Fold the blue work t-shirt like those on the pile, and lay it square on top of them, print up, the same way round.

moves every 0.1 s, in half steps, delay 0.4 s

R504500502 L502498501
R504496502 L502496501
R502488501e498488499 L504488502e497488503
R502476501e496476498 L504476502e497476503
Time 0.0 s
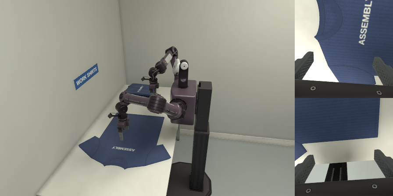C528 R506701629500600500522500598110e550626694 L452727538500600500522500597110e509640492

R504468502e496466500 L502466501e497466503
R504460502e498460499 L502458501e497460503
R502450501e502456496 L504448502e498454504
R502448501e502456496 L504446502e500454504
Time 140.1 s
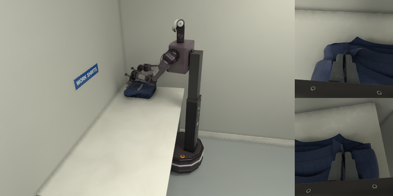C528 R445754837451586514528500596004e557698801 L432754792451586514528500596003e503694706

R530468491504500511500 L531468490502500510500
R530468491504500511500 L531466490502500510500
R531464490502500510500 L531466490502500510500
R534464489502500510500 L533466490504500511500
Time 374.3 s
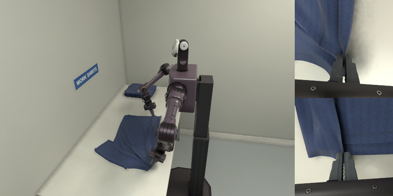C528 R505777674530595493407531521002e539667701 L497776514460591509589541479003e520658451

hold
hold
hold
R501498498
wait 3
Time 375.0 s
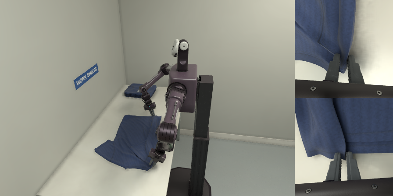C528 R505777674530595493407531521017e539667701 L497776513460591509589541479021e520658451

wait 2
R499494502501500503500 L507496499
R494488504502500505500 L513494495
R490480507502500510500 L518490493499500497500
R488476508501500512500 L519486491
R488472508501500512500 L520480489500500496500
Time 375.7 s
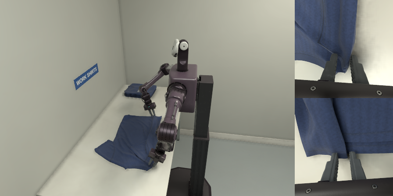C528 R505777674530595493407531521020e538667701 L497776514460591509589541479023e520658451

R488468508503500512500 L518474488500500491500
R485468509503500512500 L512470488496500489500
R481470509502500510500 L507470490496500489500
R478472510502500510500 L501470494499500488500
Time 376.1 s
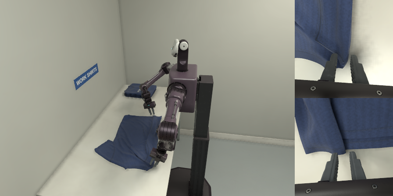C528 R502773675524597494405525522020e542664703 L500774512462592509589539479023e521656450

R478474510502500510500 L495472496499500488500
R477476507501500507500 L491474496497500488500
R477478507501500507500 L488476497496500489500
R482482507501500507500 L487480499497500492500
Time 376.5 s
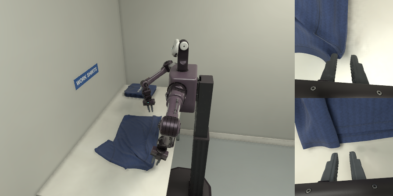C528 R498766677515599497404516522020e546661705 L503768510468595507592532478023e524647449

R486486507502500505500 L489484500499500493500
R492490503 L494488499
hold
L503500499
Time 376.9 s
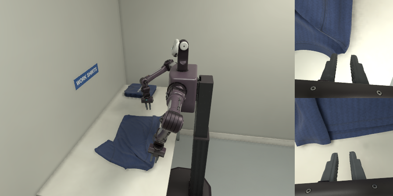C528 R493761679509600498403509522020e547659705 L501762509477597505595524478023e526640449

hold
hold
hold
hold
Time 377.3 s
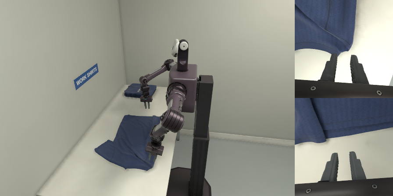C528 R491759680507600499403507522020e548658706 L499760509480598504595521478023e526639449

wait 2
B502500500
B511498500
R500500500 L502500501 B523494500
B532492500
B533492500
B525494500
B512497500
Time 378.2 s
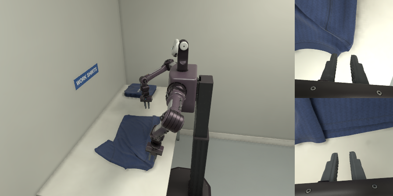C528 R490759680507600499403507522020e546658706 L498760509479598505595521478023e525639450

hold
hold
hold
hold
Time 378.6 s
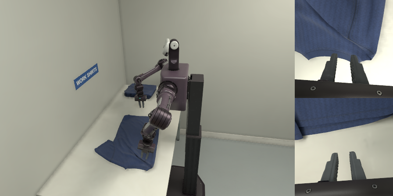C528 R475760687508600498403508522020e534658712 L484761517480598504595520478023e513640456

hold
hold
hold
hold
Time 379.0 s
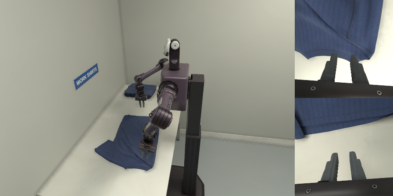C528 R478758686506600499403506522020e534658712 L487760515479598505595521478023e512639456

hold
R496498498500500500526 L492498503500502500526
R490498498 L479496508
R486498496 L473494512501502503500
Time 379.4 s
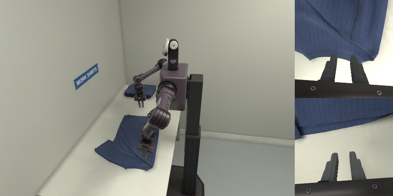C528 R476759687507600499403507522020e533658712 L484760516480598504595521478023e512640456

R487498494499498502500 L469492515
R488496492 L467492514501504503500
R487496494 L465492515501506503500
R485498493502500501500 L461492518501504503500
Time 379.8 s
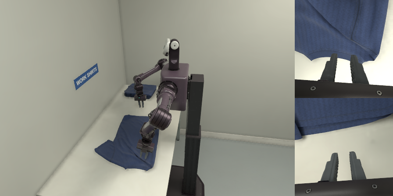C528 R476759687507600499403507522020e532658712 L483760517480598505595521477023e512641456

R484498493 L458492521501504503500
R481496494499498502500 L455490522500506504500
R483496495499498502500 L453490521500506504500
R484496493 L453490523501504503500
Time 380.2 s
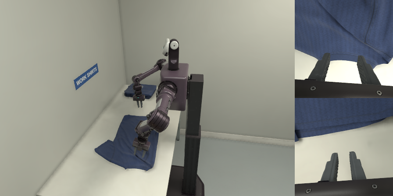C528 R472759685506600498402506521024e530659711 L475758520478597506594523474049e509644456

R482496492502498501500 L450492524501504503500
R479496493 L447492527500506504500
R479496493501498503500 L444492528502508505500
R479496493 L445494526503506503500
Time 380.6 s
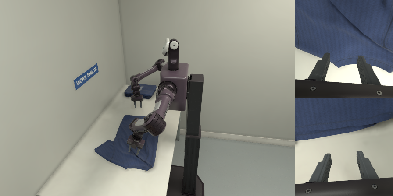C528 R468758684505600499402506520046e527660710 L465756525476597508592525471049e505650457

R480496491499498502500 L444494528501506503500
R477496492 L444496528501504503500
R477496492 L443496529501502503500
R480496491501498503500 L446498528499498497500
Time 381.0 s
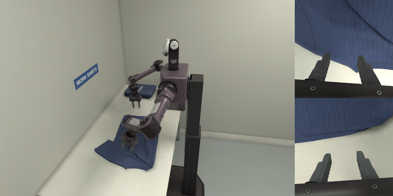C528 R463758683505600500402505519046e523660709 L453755531474596510590528467049e499657460

R480496491 L446498528497494492500e440532546
R479496493 L448498529498492490500
R479496493499498502500 L447498527497490492500
R480496491 L448500527497490492500
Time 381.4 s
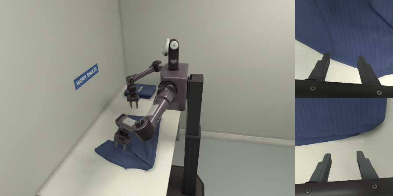C528 R458757681504600499402504518046e519661707 L440754537472595512589530464049e491664465

R481494494 L450500528497490492500
R482496492502498501500 L453498527498490490500
R482496492501498503500 L454498525498492490500
R482496492 L454500525497492492500e454498558
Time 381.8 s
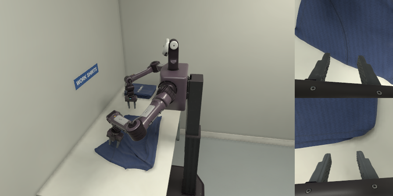C528 R453756679503600499401503517046e515661705 L427754543478597508592523469049e480670474

R481496494 L458500525497492492500e454486558
R483496495502498501500 L459498523498492495500e457482557
R484496493 L462498522498494495500e461480559
R485496493 L464498521499494493500e465480559
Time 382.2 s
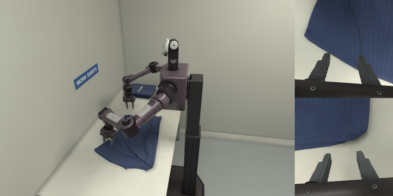C528 R448756677502600500401502516046e512662703 L416754549485599505596516475049e470674486

R485496493499500502500 L467498520498494495500e469480559
R487496494 L470498517498494495500
R490496493499498502500 L473498516500496496500
R492498494 L479500513499496497500
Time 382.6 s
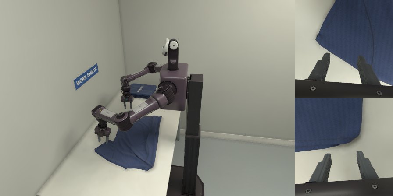C528 R444755676501600500401501515046e508662701 L406755555490600503598510481049e461670498

R491496496 L483498510499496497500
L491498505
L499498502
hold
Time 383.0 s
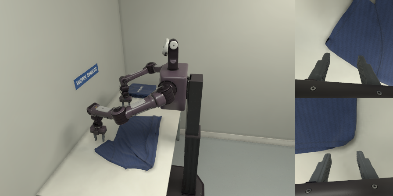C528 R440755675500600500401500514046e506662699 L399755559495600502599505484049e455667510

hold
hold
hold
R501504498e492502494 L503504499e497504512
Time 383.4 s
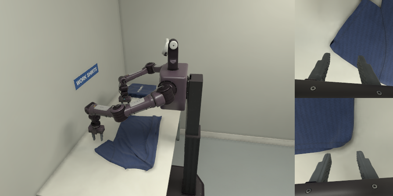C528 R439755675500600500401500514046e505662698 L396755560497600501599503486049e454667514

R501518498e492516494 L503516499e497518512
R503532499e494534495 L503532497e497534512
R503542499e494542495 L503544497e499540513
R501542498e494540495 L503542499e499540513
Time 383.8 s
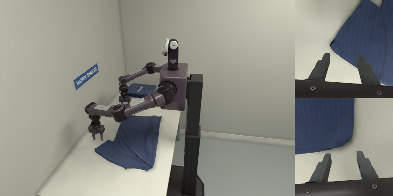C528 R439755674500600500401500514046e505662698 L396755560496600501599504486049e454667514

R503534499e495538496 L504534500e498536510
R503516499e496528498 L504518500e497528507
hold
hold
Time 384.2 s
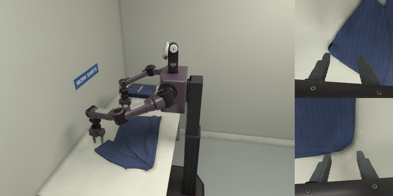C528 R439763674500600500401500514046e504667698 L396763560497600501599503486049e454673515

hold
hold
R503502499
R502506495 L502506496
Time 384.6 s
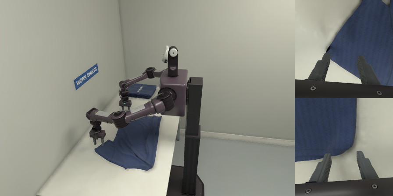C528 R439766674500600500401500514046e504673699 L396767561497600501599504486049e454678514

R501512492 L502512495498500499500
R500516489502500501500 L502516495499500497500
R500518489 L502518496
R501520487 L502522495
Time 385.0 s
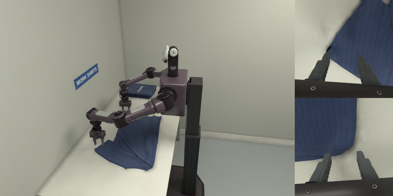C528 R439767674500600500401500514046e504673698 L396767561496600501599504486049e454678514

R501522487 L502522495499500497500
R499522487 L502520495
R499520488 L502518496
R502518490 L502516495
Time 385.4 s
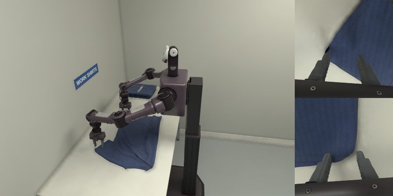C528 R438771672500600500401500514046e503675697 L396771560498600500599502486049e454679516

R502514490 L503514497499500497500
R502512495 L503514497
R503512499 L503512499
R502508501 L503506499
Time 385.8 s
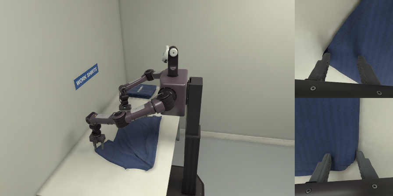C528 R438776670500600500401500514046e502677695 L396776559499600500599501486049e454681519

hold
hold
hold
R503500499500500500497 L505502498500500500497
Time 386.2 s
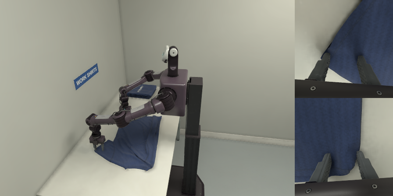C528 R438779669500600500401500514046e501679694 L395779559500600499599500486049e454683522

R503500499500500500496
R503500499500500500508
L505502498500500500508
hold
R501500498500500500497 L503502499500500500497
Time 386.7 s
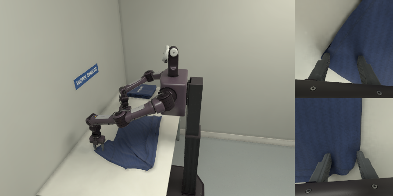C528 R438779669500600500401500514046e501679694 L396779558500600500599500486049e454683522

hold
L505502498
L505502498500498500508
R503500499501500503508 L505502498500498500497
